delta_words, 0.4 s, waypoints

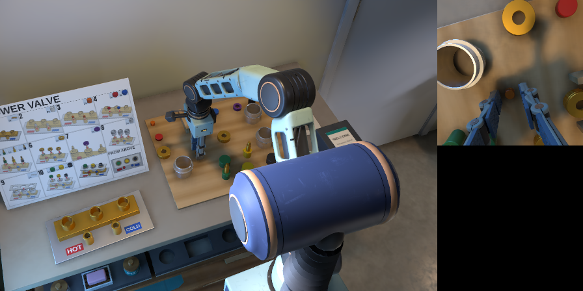R -10 1156 872, 0 100 0, -36 0 93, 31. Base. Camera 1193, 4 79 61, 100 -5 0

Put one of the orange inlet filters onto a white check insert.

R right 0 close 20 B500500500
